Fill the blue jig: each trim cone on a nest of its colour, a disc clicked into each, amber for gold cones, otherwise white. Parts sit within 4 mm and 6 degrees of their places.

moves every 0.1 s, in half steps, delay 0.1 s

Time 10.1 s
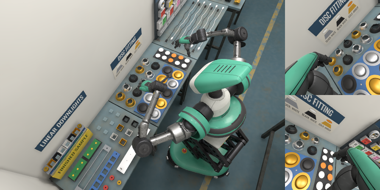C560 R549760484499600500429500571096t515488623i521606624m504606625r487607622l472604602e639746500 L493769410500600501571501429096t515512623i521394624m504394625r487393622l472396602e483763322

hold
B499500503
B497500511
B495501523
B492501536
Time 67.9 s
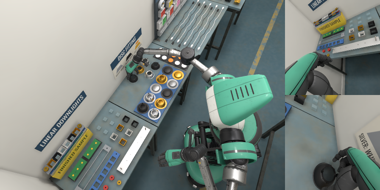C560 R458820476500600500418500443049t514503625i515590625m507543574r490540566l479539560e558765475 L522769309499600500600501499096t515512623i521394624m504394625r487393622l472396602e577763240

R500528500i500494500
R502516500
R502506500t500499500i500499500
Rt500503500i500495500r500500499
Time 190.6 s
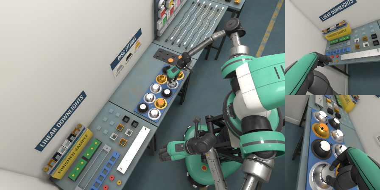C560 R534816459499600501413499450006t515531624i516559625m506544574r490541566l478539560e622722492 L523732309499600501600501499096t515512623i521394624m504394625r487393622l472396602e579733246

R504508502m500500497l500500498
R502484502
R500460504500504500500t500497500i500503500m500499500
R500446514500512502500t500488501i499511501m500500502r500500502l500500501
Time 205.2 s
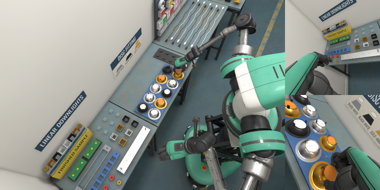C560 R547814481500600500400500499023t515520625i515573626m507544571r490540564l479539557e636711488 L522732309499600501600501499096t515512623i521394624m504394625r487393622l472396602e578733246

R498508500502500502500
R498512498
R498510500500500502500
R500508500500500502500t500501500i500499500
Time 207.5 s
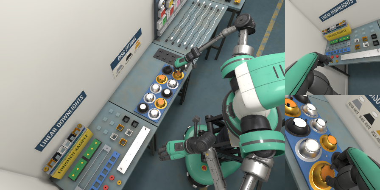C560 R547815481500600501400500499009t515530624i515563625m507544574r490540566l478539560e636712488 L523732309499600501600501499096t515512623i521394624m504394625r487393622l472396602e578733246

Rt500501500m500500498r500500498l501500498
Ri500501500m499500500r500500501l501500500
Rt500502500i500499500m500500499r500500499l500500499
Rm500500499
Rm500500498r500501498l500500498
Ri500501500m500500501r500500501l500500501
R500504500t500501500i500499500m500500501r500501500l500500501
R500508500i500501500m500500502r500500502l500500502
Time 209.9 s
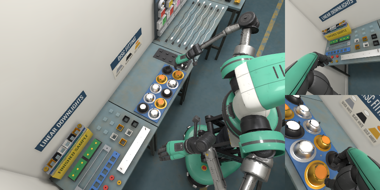C560 R550808485500600501400500508021t515522625i515573626m507543573r490540565l479539559e639708486 L523732309499600501600501499096t515512623i521394624m504394625r487393622l472396602e578733246

R551512584500524500500
R544534571500520500500
R534550555500514500500t500499500
R519554529500508500500
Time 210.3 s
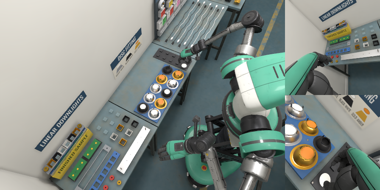C560 R559812500500600500403500523028t515517624i515577626m507543574r490540566l479539559e642704484 L522732309499600501600501499096t515512623i521394624m504394625r487393622l472396602e578733246

R506546510
R498526500
hold
R500500500
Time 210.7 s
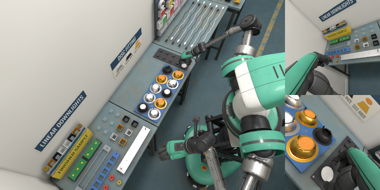C560 R561820503500600500403500525029t515517624i515577626m507544574r490540566l479539559e643712486 L523732309499600501600501499096t515512623i521394624m504394625r487393622l472396602e578733246

hold
hold
R502510500500502502500
R502518500502504504500
R500520498
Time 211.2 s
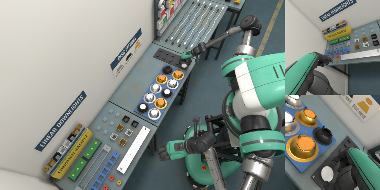C560 R561821503500600500403500526029t515517624i515577626m507544574r490540566l479539559e644714486 L522732309499600501600501499096t515512623i521394624m504394625r487393622l472396602e578733246

R500514498
hold
R500502500
hold
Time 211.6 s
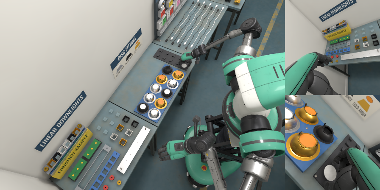C560 R561824503498600501404498527029t515517624i515577626m507544574r490540566l479539559e646719486 L523732309499600501600501499096t515512623i521394624m504394625r487393622l472396602e578733246

Rt500505500i500493500
hold
Rt500505500i500493500
Rt500501500i500496499
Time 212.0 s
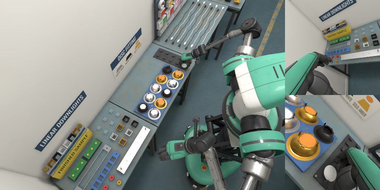C560 R561824503498600501404498527024t515519625i515572626m507544574r490540566l479539559e646719486 L523732309499600501600501499096t515512623i521394624m504394625r487393622l472396602e578733246

Rt500502500m500500499r500500499l500500499
Rm500500498r500500498
R500490500
R500474500m500500498r500500498l501500499
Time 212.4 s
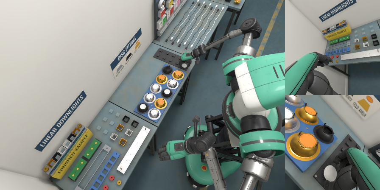C560 R561824503498600501404498527024t515519625i515571625m507544573r490540565l478539558e646719486 L522732309499600501600501499096t515512623i521394624m504394625r487393622l472396602e578733246

R496452500
R486430498
R462436489498498498500
R431464478
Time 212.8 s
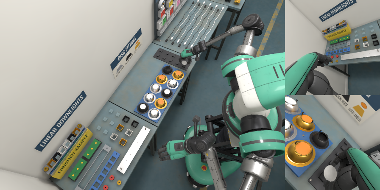C560 R559813503498600501404498527024t515519625i515571625m507544571r490540564l479539558e646711484 L523732309499600500600501499096t515512623i521394624m504394625r487393622l472396602e578733246

R409490471
R403498473
R405500475500498498500
R407500473
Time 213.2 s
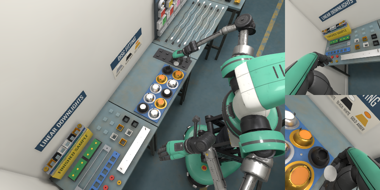C560 R541810497500600500404500526024t515519625i515571625m507544571r490540564l479539558e636713488 L522732309499600500600501499096t515512623i521394624m504394625r487393622l472396602e578733246

R425506476
R452518485
R478520495
R494512500
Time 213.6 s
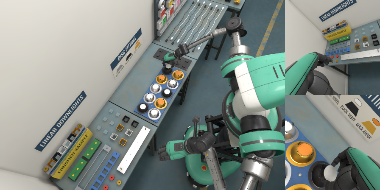C560 R527813493501600500403501526023t515519625i515571625m507544571r490540564l479539558e625721491 L522732309499600501600501499096t515512623i521394624m504394625r487393622l472396602e578733246

hold
R502500500
hold
R500502500
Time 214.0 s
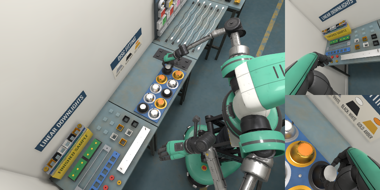C560 R527814493500600500403500526023t515519625i515571625m507544571r490540564l479539558e623722492 L523732309499600501600501499096t515512623i521394624m504394625r487393622l472396602e578733246

R498506500502500502500
R498512500
R500512498500500502500
R502508500t500501500i500499500
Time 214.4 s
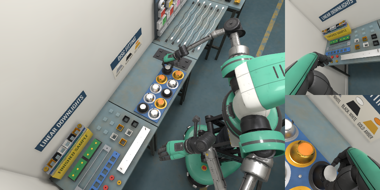C560 R526815493499600501403499526023t515519625i515571625m507544571r490540564l479539558e623722492 L523732309499600501600501499096t515512623i521394624m504394625r487393622l472396602e578733246

Rt499500500i500499500
R500500500t500499500i500501500
Rt500498500i500502500
Rt500498500i500503500
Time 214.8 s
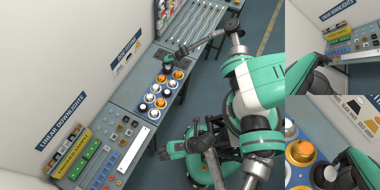C560 R527816493499600501403499526025t515518625i515571625m507544571r490540564l479539558e623723492 L523732309499600501600501499096t515512623i521394624m504394625r487393622l472396602e578733246

Rt500497500i500503500
Ri500504500
hold
Ri500503500m500500501r500500501l500500501
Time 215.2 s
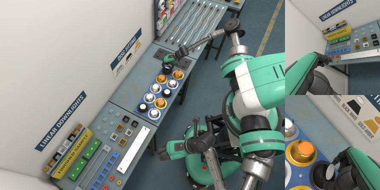C560 R527816493499600501403499526030t515515625i515575625m507544571r490540564l479539558e623723492 L522732309499600501600501499096t515512623i521394624m504394625r487393622l472396602e578733246

Rt500501500m500500502r500500502
Ri500501500
Rl500500501
Rm499500501
Rl500500501
hold
R500494500t500495500i500505500
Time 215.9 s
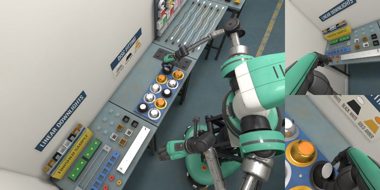C560 R527816493499600501403499526030t515516625i515577625m506543574r490540565l479539559e623723492 L522732309499600501600501499096t515512623i521394624m504394625r487393622l472396602e578733246

R500482500t500494500i500507500
R500472500
R500468500
R500474500
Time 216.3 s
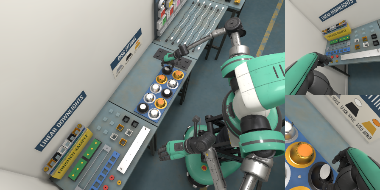C560 R527812493499600501403499526039t515510625i515584625m506543574r490540566l479539560e624722492 L522732309499600501600501499096t515512623i521394624m504394625r487393622l472396602e578733246

hold
hold
hold
Rt500499499i500501500
Rt500494500i500506501
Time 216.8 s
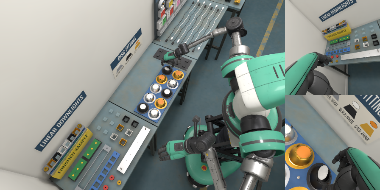C560 R527810493499600501403499526039t515510625i515584625m506543574r490540566l479539560e625721491 L522732309499600501600501499096t515512623i521394624m504394625r487393622l472396602e578733246

Rt500487500i500514500
Rt500482499i500518498
Rt501484498i501514497
hold
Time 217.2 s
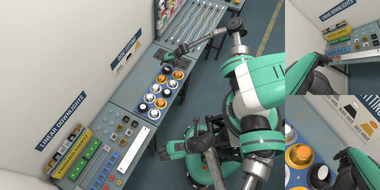C560 R527810493499600501403499526062t515495624i515600625m506543574r490540566l479539560e625721491 L522732309499600501600501499096t515512623i521394624m504394625r487393622l472396602e578733246

hold
Ri500501500
hold
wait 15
R502502500492510508500t500511502i500488502
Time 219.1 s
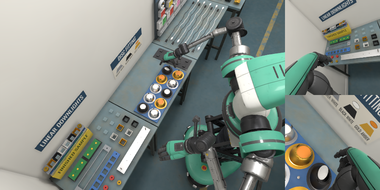C560 R527810493499600501403499526072t515488623i515605624m506543574r490540566l479539560e625721491 L522732309499600501600501499096t515512623i521394624m504394625r487393622l472396602e578733246

R502504500484520513500t500515501i500483498
R502506500480524515500t500515498i500484495e516508498
R502508500480524513500t500511493i500488488
R502508500480524513500t500511486i500491487
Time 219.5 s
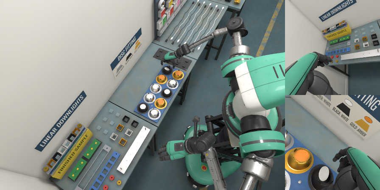C560 R527811492491599492407495536049t515502624i515588622m506544574r490540566l479539560e627721491 L522732309499600501600501499096t515512623i521394624m504394625r487393622l472396602e578733246

R502506500478524511500t501510485i500496492
R502508500478524511500t500505491i501497494
R502508502478524511500t499502498i500499500
R502508502476522509500t499501500i500498499m501500499r500500499l500500499
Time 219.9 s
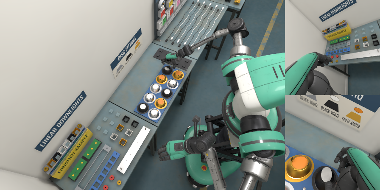C560 R526812492480596479415494553033t516514609i516580610m506544574r490540566l479539560e629723491 L522732309499600501600501499096t515512623i521394624m504394625r487393622l472396602e578733246

R502508500476522507500t500501498i500499498m501500500r500500501l501500500
R500510500480518505500
R498510500486512506500i500500499m500500501l500500501
R500508500
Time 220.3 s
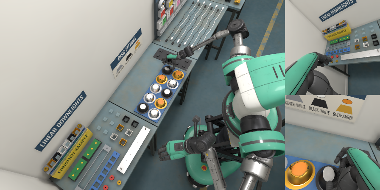C560 R526814492471590468425499566031t516515607i516578607m507543574r490540566l479539559e630724491 L523732309499600501600501499096t515512623i521394624m504394625r487393622l472396602e578733246

hold
R500500498500500500500
hold
hold
hold
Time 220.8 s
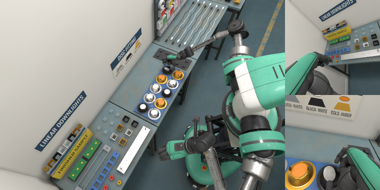C560 R526815491469588465426500567031t516515607i516578608m506544574r490540566l479539560e630725491 L523732309499600501600501499096t515512623i521394624m504394625r487393622l472396602e578733246

R496508498
R492516494
R490522490
R492520492
R496512496
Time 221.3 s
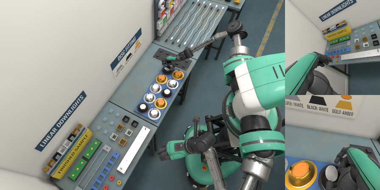C560 R525818490469588465426500567031t516515607i516578608m506544574r490540566l479539560e628727491 L523732309499600501600501499096t515512623i521394624m504394625r487393622l472396602e578733246

hold
hold
Rt500503500i500498500
Rt501505500i501495500
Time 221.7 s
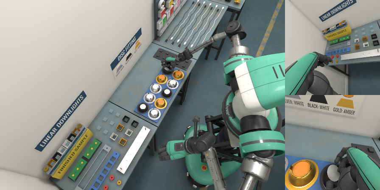C560 R524819490469588466426500567031t516515607i516578608m506544574r490540566l479539560e627728491 L523732309499600501600501499096t515512623i521394624m504394625r487393622l472396602e578733246

hold
Rt501504500i501495500
Rt500503500i500495500
Rt500503499i500495500
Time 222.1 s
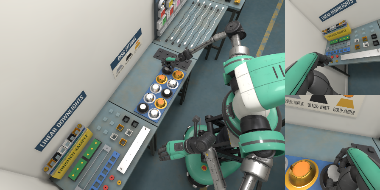C560 R524819490469589466426500567023t517520607i517573608m506544574r490540566l479539560e627728491 L522732309499600501600501499096t515512623i521394624m504394625r487393622l472396602e578733246

Ri500495500
Rt499499499i500499499m500500499r500500499l500500499
Rm500500498r500500498l500500498
Rt500499500m500500497r500500497l500500497
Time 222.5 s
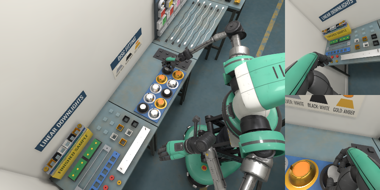C560 R524819490469588466426500567020t517521606i517570608m506544574r490540566l479539560e627728491 L523732309499600501600501499096t515512623i521394624m504394625r487393622l472396602e578733246

Rt500502500i500497500
R500498500t500502500m500500498r500501498
R500496500
R500492500
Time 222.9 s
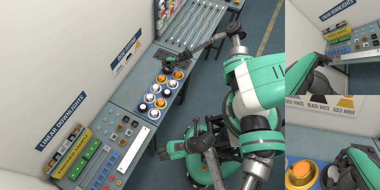C560 R524819490469588466426500567020t516522606i517569608m506544571r490540563l478539557e627728491 L523732309499600501600501499096t515512623i521394624m504394625r487393622l472396602e578733246

R500488500502500498500
R498484500510502490500
R498482498521502479500
R500482498527502473500
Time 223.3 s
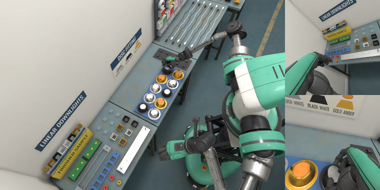C560 R524817490471590468427500568020t516522607i517569608m507544571r490541563l478539557e627727491 L523732309499600501600501499096t515512623i521394624m504394625r487393622l472396602e578733246

R504484502529502471500
R504488506531504473500
R506496508529504473500
R506506508523502479500
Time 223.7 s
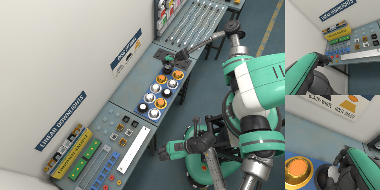C560 R526814491489599488428501569020t516522607i517569608m507544571r490541563l478539557e624726492 L522732309499600501600501499096t515512623i521394624m504394625r487393622l472396602e578733246

R506514508516502487500
R504510504508500494500
hold
R500500500
